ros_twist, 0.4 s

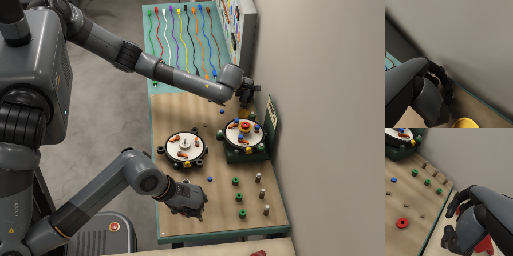R 429 -279 117, 0 0 -100, 100 1 0, 4, tips 17 31 108, 25 61 109, 6 44 75, -13 40 67. L 692 223 3, 14 -11 -99, -42 -91 4, 0, tips 17 -34 108, 25 -55 109, 6 -44 69, -13 -40 61. Base. Camera 367 -922 1148, 7 67 -74, 99 -10 1

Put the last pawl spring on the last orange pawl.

right_twist: {linear: {x: 0.000, y: 0.000, z: 0.000}, angular: {x: 0.00, y: 0.00, z: 0.00}}
right_gripper: {position: 0.004}
right_thumb: {thumb_x: 0.000, thumb_y: 0.000, thumb_z: 0.000}
right_index: {index_x: 0.000, index_y: 0.000, index_z: 0.000}
right_middle: {middle_x: 0.000, middle_y: 0.000, middle_z: 0.000}
right_ring: {ring_x: 0.000, ring_y: 0.000, ring_z: 0.000}
left_twist: {linear: {x: -0.025, y: -0.016, z: 0.050}, angular: {x: 0.00, y: 0.00, z: -0.09}}
left_gripper: {position: 0.000}
left_thumb: {thumb_x: 0.000, thumb_y: 0.000, thumb_z: 0.000}
left_index: {index_x: 0.000, index_y: 0.000, index_z: 0.000}
left_middle: {middle_x: 0.000, middle_y: 0.000, middle_z: -0.011}
left_ring: {ring_x: 0.000, ring_y: -0.003, ring_z: -0.009}
cmd_vel: {linear: {x: 0.000, y: 0.000}, angular: {z: 0.000}}
